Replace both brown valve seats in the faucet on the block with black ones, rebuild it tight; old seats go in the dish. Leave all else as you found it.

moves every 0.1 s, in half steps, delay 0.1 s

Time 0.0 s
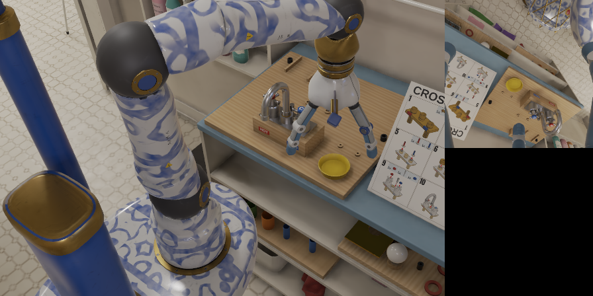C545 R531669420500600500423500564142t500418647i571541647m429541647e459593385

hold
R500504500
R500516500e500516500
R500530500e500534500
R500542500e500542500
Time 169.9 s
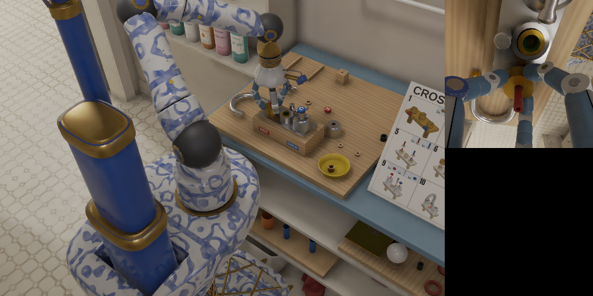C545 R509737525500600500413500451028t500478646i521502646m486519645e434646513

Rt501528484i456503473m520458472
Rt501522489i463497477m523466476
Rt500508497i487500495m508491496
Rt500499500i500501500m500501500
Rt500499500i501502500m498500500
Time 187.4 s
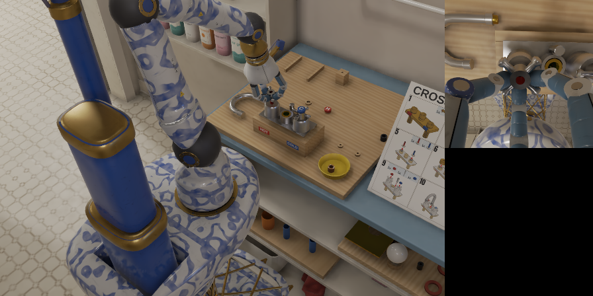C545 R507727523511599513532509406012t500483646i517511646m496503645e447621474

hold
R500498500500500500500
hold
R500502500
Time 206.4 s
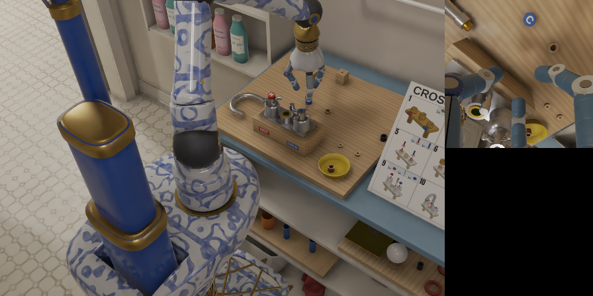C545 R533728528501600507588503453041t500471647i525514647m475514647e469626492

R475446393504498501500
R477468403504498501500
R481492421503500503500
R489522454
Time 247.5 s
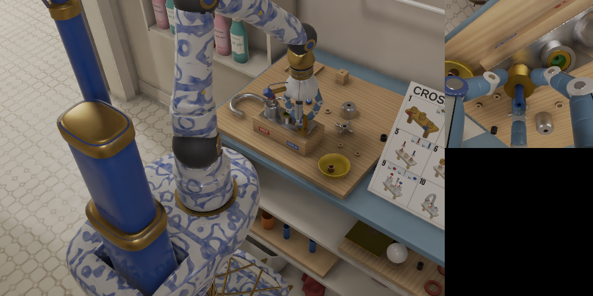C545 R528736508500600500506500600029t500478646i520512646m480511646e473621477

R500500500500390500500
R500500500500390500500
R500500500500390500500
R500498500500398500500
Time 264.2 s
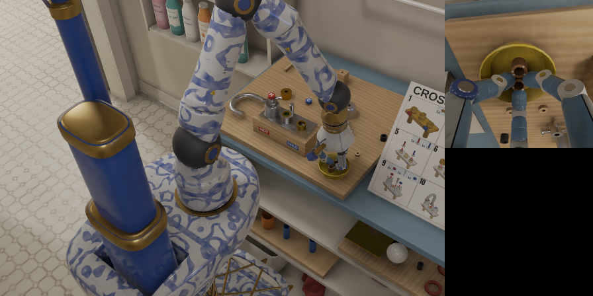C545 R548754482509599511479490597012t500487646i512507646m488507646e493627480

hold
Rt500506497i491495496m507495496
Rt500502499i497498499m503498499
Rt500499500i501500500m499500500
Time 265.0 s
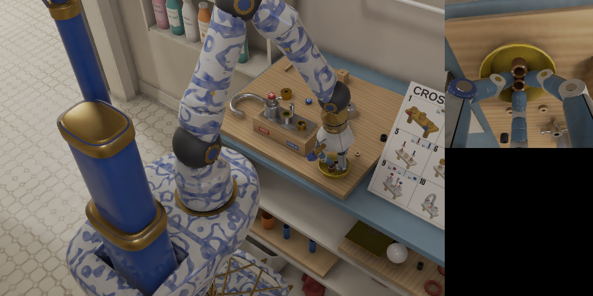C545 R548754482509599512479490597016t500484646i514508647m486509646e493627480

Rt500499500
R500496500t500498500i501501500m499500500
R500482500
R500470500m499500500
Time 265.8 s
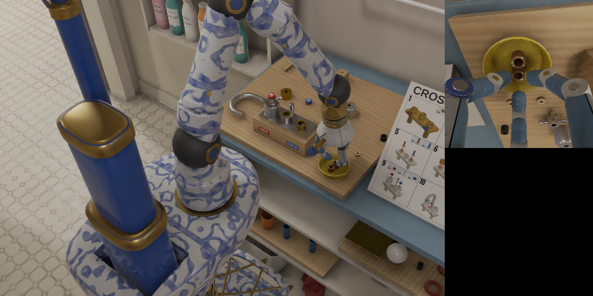C545 R548750482509599512479490597020t500482646i516509647m484509646e490625478

R503498503500502500500t500497500i503501500m497502500
R519492512499508501500t500491500i508504500m492504500
R539488523497518503500t500491500i508505500m492505500e509516537
R563490538496532504500e524532562
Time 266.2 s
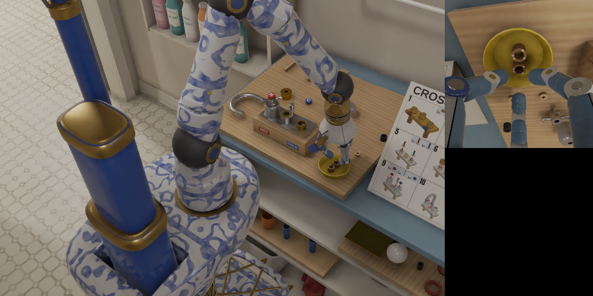C545 R552748485508599510486491599034t500474646i521512647m479512646e491627482

R583494552493544507500i503502500
R593500559492552506500
R593506559490554504500m499500500
R587508556492550503500
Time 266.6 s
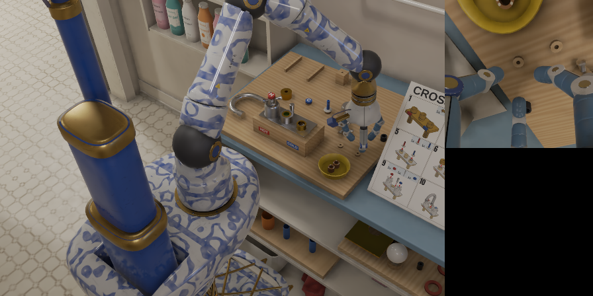C545 R571748497505600500524499597040t500472646i524514647m476514646e500640500

R577508549494542500500
R556506534496530499500e532554533
R536504521499518499500e519536521
R517500511
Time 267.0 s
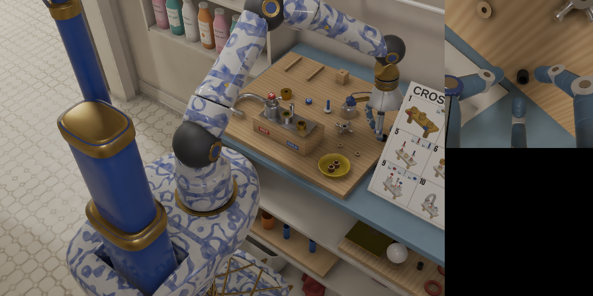C545 R584749505503600495546503588040t500472646i524514647m476514646e508653509

R506500503501502499500
hold
hold
R499510499t500502500i497498500m502499500
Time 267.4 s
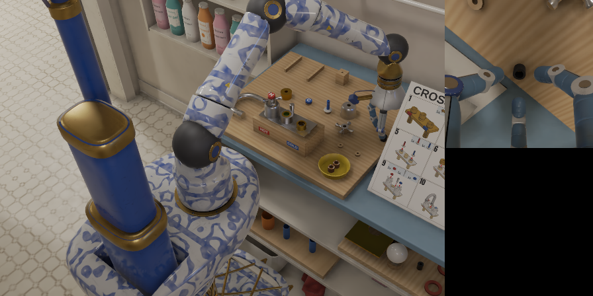C545 R585749505503600495547503588040t500472646i524514647m476514646e508653509

R499520499t500504500i495497500m504498500
R501524499
R500524500t500504500i495497500m504498500
R500516500t500504500i495497500m504498500
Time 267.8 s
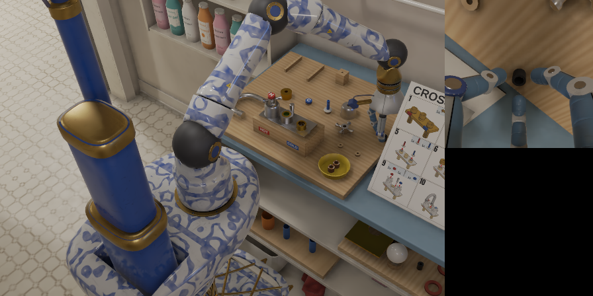C545 R585754505503600495547503588031t500476646i519511647m479512646e509655509

R501508499t500504500i495497499m504498500
Rt500504500i495497499m504498500
Rt500504500i496497500m504497500
Rt500504500i496498500m504497500
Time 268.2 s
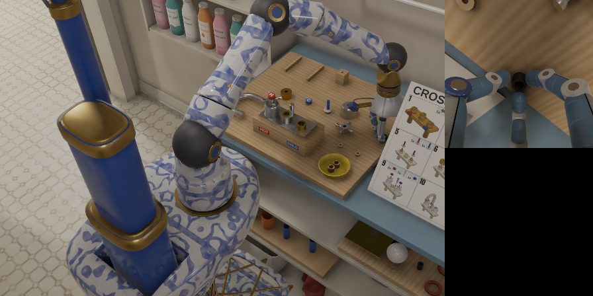C545 R585755505503600495547503588019t500482646i514508646m484510647e510656509

Rt500504500i496498500m504497500
Rt500504500i496498500m504498500
Rt500500499i499499499m502499499
Rt500503498i494497496m506497496
R497498500t500507497i490494494m511494494
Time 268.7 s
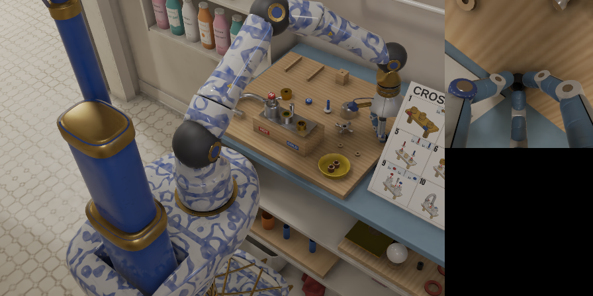C545 R585755505504600495547503588014t500484646i512507647m486508647e510656509

R486484500500494500500t500509496i488494493m512493493
R473468502500490500500
R451456502501486501500
R429452504500480503500i489495494
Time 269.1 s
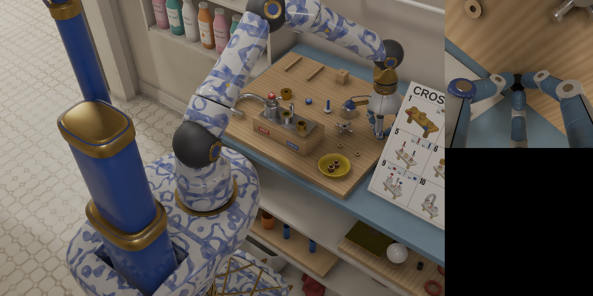C545 R580750505504600496543502590012t500485646i511505646m487507646e504649508

R408448503500476503500
R394446506501474504500e412430468
R387446505501474504500
R386450507500474506500
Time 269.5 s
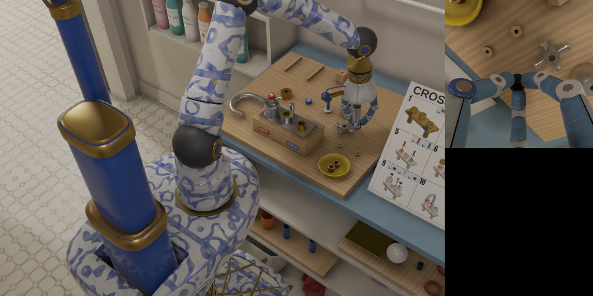C545 R559739506503600498525501597012t500485646i511506646m487507646e485633499

R384454505500472506500
R387462505500472506500
R407478505501476504500
R434494503500480503500
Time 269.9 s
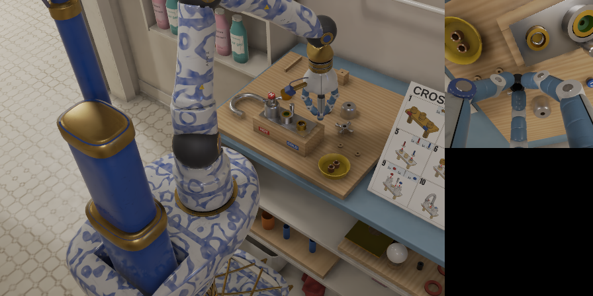C545 R535730508502600500505500600012t500485646i511505646m487507646e470622480

R463510504499488504500
R487520502
R499516501499498501500
hold
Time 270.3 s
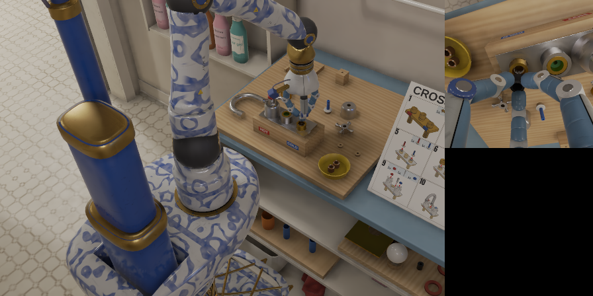C545 R528733508500600500497500600012t500485646i511505646m487507646e470621479

hold
hold
R500506500
R497512500
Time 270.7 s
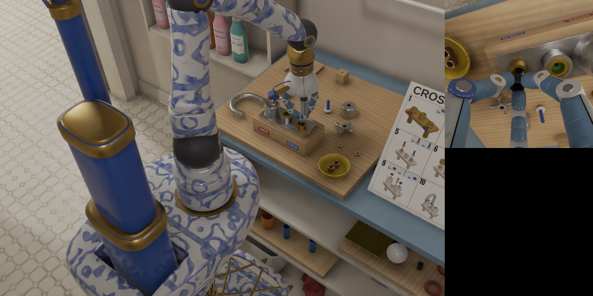C545 R528733508500600500497500600012t500485646i511505646m487507646e470621479

R497512500
R500510500501498499500i489496495m511492494
R500510500501488499500
R500508500500476500500
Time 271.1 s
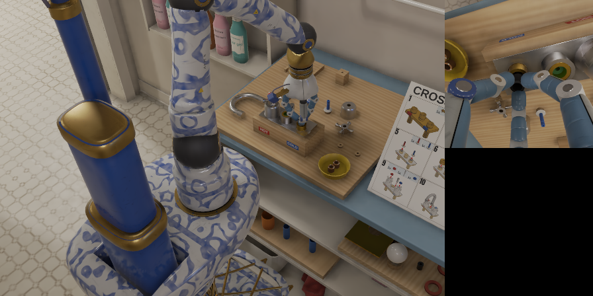C545 R527736508500600500495500600012t500485646i510506646m487507646e470622481

R501506499500458500500
R501504499500444500500e503500500
R500502500500438500500
R500502500500440500500
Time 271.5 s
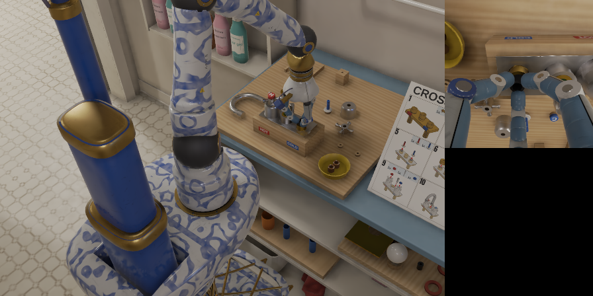C545 R527737508500600500461500592012t500485646i510506646m486507646e471622481

R501502499500452500500
R499502499500468500500
R500500500500484500500
R500500500
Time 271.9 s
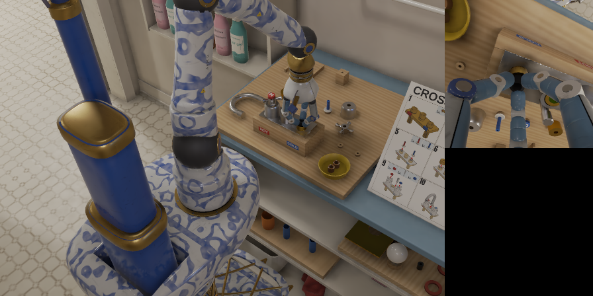C545 R527737508500600501434500575012t500485646i510506646m486506646e472622480

Rm513494493
hold
Rt500506497i492497496m509495495
Rt500502499i497499499m503498499
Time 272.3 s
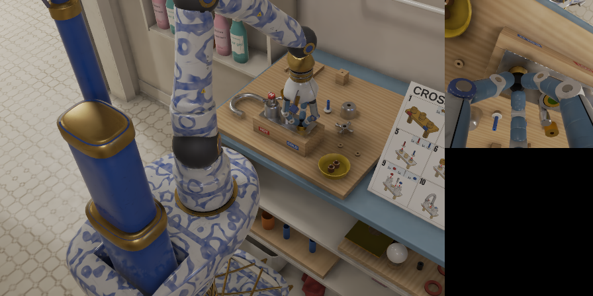C545 R527737508500600500433500575012t500485646i510506646m487507646e472622480

Rt500499500i501500500m499500500
Rt500499500i501501500m499500500
Rt500498500i501501500m498501500
Rt500498500i502502500m498501500
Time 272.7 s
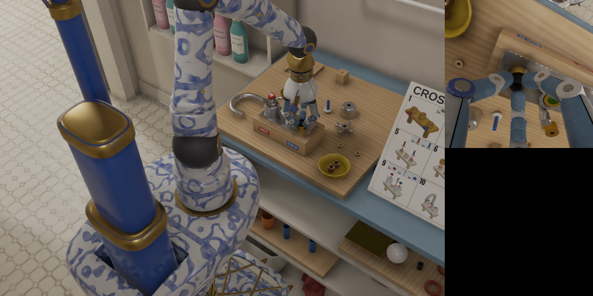C545 R527737508500600500433500575015t500483646i511506646m485508647e472622480

Rt500494500i507504500m495503500
Ri510506500
Ri508504500m497503500
Ri504502501
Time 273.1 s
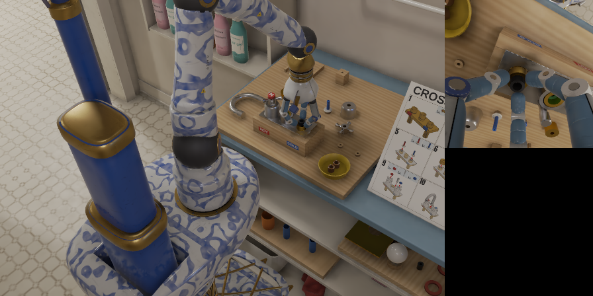C545 R527738508500600500433500575027t500478646i518511646m480510647e472622480

R500496500t500499501
R500478500
R503462503
R513464515500504500500
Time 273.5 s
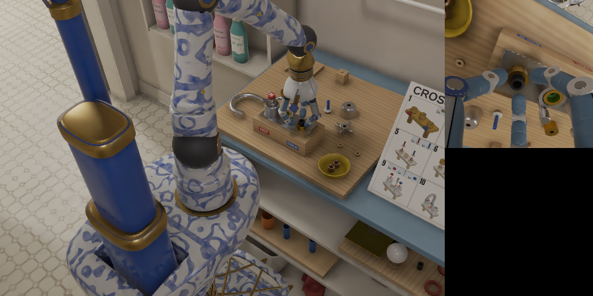C545 R528734508500600501433500575031t500477647i521512647m480512647e471621476

R526480533500508500500
R542506557500510500500
R555528572500512500500e528542604
R562542579500512500500e537554608
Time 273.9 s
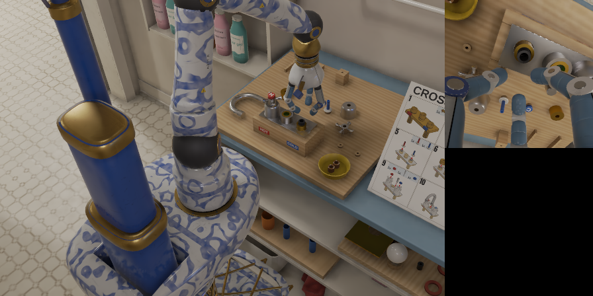C545 R535732517500600500438500579031t500477647i521512647m480512647e475626490

R562550579500512500500e546560594
R557548571503510500500e545558574
R548542560504508499500
R533528543503506497500
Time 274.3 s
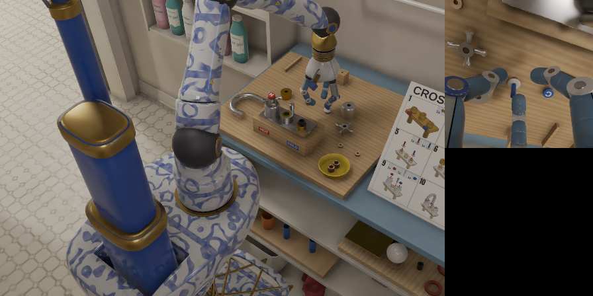C545 R547742534499600499445500583031t500477647i521512647m480512647e485639508

R522516529501504499500
R512508514
hold
hold
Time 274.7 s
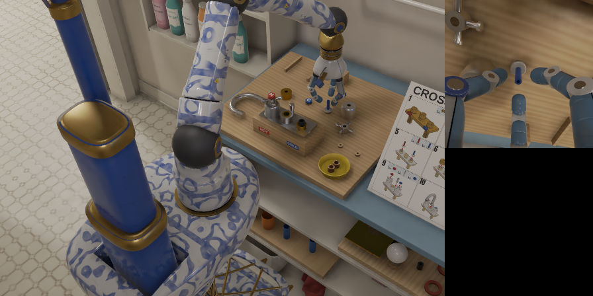C545 R552746539499600500447500585031t500477647i521512647m480512647e487643511

R500498500
R500500500t500504500i497498500m502499500
R500510500t500506500i495497500m504498500
R500520500t500506500m504498500
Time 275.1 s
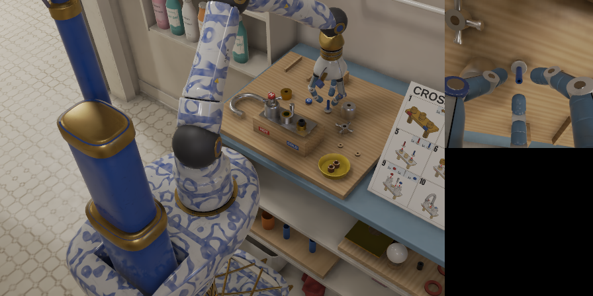C545 R552746539500600500447500585028t500479647i519511647m481511647e487643511

R500524500t500506500i495497500m504497500
R499524499t500506500i495497500m504497500
R499516499t500506500i495497500m504497500
R500508500t500506500i495497500m505498500
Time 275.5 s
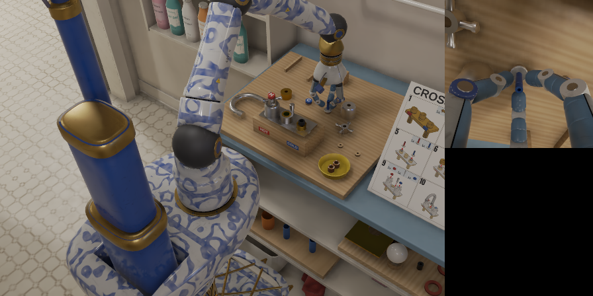C545 R552751539500600500447500585014t500486647i513508647m485508647e489644513

Rt500506500i495497500m505498500
Rt500506500i495497500m505498500
Rt500502499i498499499m502499499
Rt500504497i494496496m506496496
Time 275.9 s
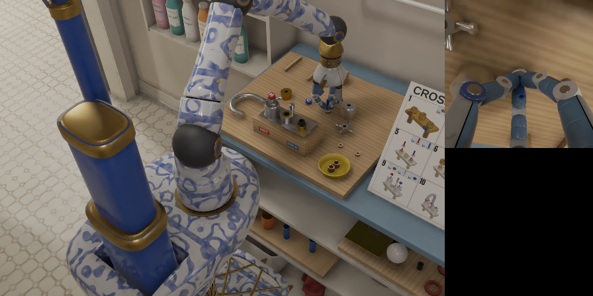C545 R552752539500600500447500585006t500492648i510506648m489507648e489645513

Rt500507495i489494493m510494494
R500496500t500509495i488493492m512493493
R499482496
R493466490i489494493
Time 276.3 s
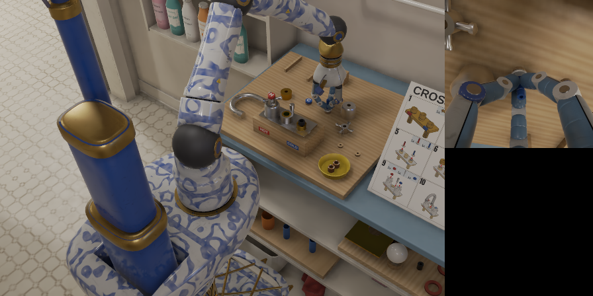C545 R552751539500600500447500585004t500492646i509505646m490506647e488644512

R483454478
R470448462i489494494e463458464
R458442446
R449438435
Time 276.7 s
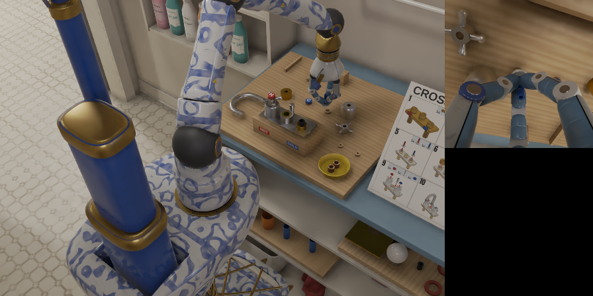C545 R547741533500600501447499585004t500492646i509505646m490506647e481634503

R445440425
R443444423
R446456432
R454468442
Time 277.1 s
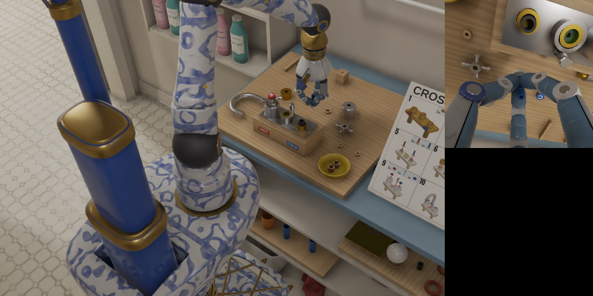C545 R535728517500600501447499585004t500492646i509505647m490506646e472622481

R467480457
R478490471499502501500
R488498486
hold
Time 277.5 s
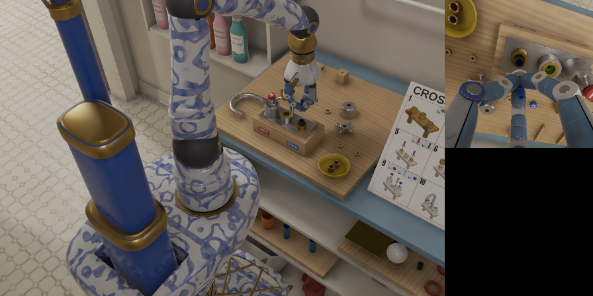C545 R528724508500600501448499585004t500492646i509505647m490506646e470619469

hold
hold
R503508497504500501500
R504518496510500501500
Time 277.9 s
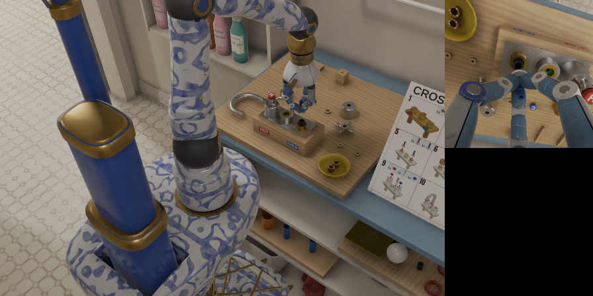C545 R528725508500600501448499585004t500492646i509505647m490506646e470619470

R503526497507500501500
R500528497
R500526500
R500518500
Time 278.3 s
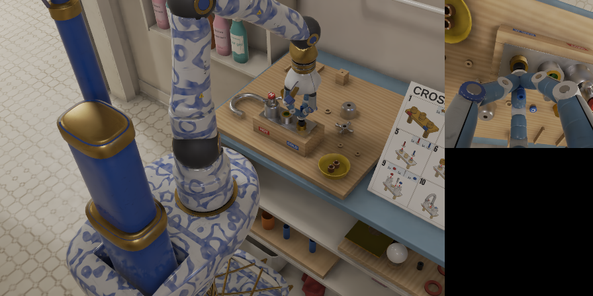C545 R528731507499600505448495585004t500492646i509505647m490506646e471620474

R499510499
hold
hold
hold
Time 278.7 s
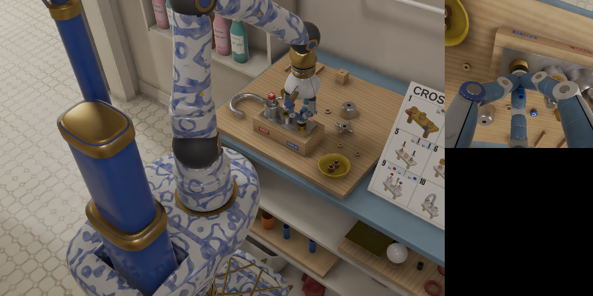C545 R528732507499600505448495585004t500492646i509505647m490506646e471620475

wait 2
Rt500504498i494497497m506497497
Rt500500499i499500500m501500500
Rt500499500i501500500m499500500
Rt500499500i501501500m499501500
Rt500498500i502501500m498501500
Rt500497500i502501500m498501500
Rt500490500i507504500m493504500
Rt500486500i511507500m489507500
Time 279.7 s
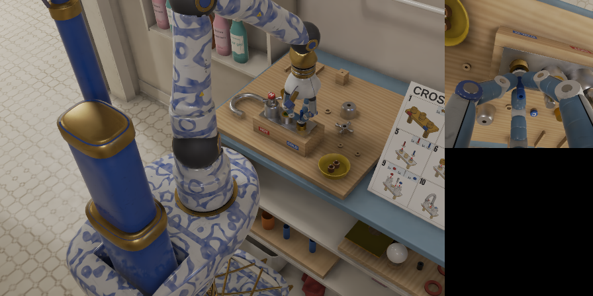C545 R528732507499600505448495585011t500488647i512506647m487507647e471620475

Rt500483500i514509500m485509500
Rt500483500i516509500m484509500
Rt500487500
Rm495503500
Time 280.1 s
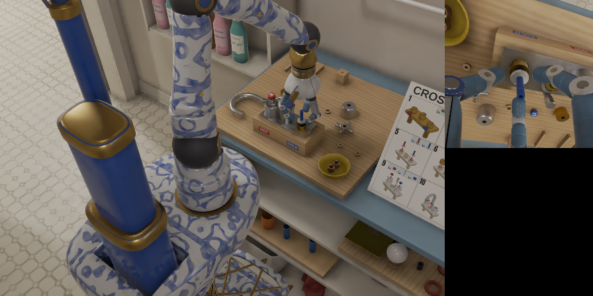C545 R528732507499600505448495585049t500468647i528516647m471517647e471620475

hold
hold
R500486500
R500462500
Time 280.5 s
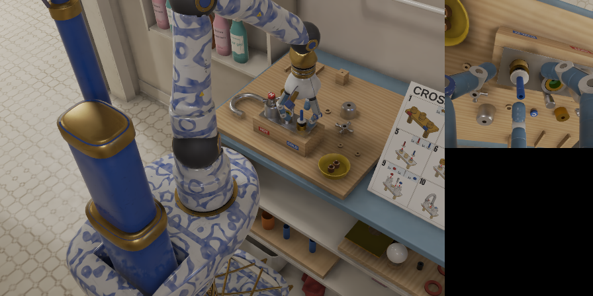C545 R528732507499600505448495585058t500463647i532518647m468518647e471620473

R500442503500498500500
R499432510500494500500
R496442527500488500500
R494468555499480499500
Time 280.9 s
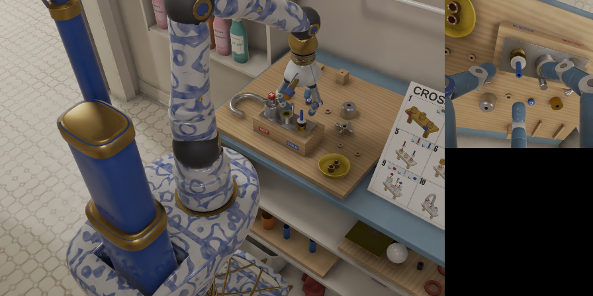C545 R528719509499600505445495583058t500463647i532518647m468518647e470619464

R493500582496474499500e494510578
R489528601496472499500e492520609
R489546606499470499500
R489558603499472499500
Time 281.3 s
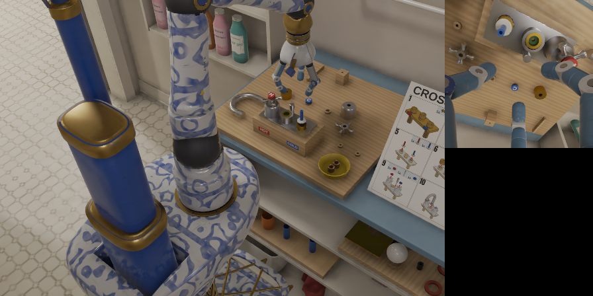C545 R526721528500600502430498571058t500463647i532518647m468518647e469623485

R491566599499474499500
R491572596499476499500
R492572589500480500500
R492572578501482499500
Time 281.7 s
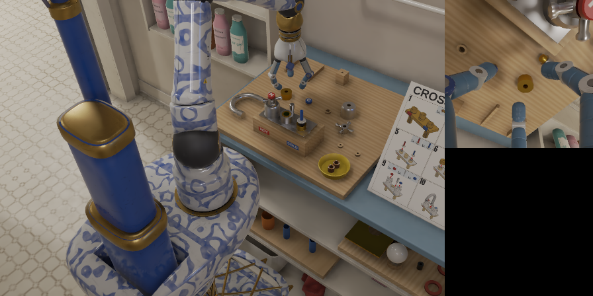C545 R524735549500600499417500556058t500463647i532518647m468518647e471634506

R494562558501486499500
R497544538503492500500e504532537
R499526521503496500500
hold
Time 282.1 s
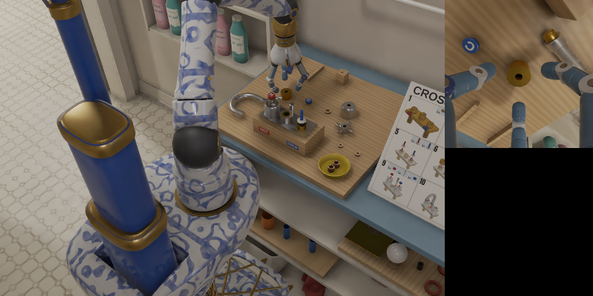C545 R523747561500600499413500549058t500463647i532518647m468518647e472642515

R500502500
hold
hold
R501510499t500505500i495497500m505497500
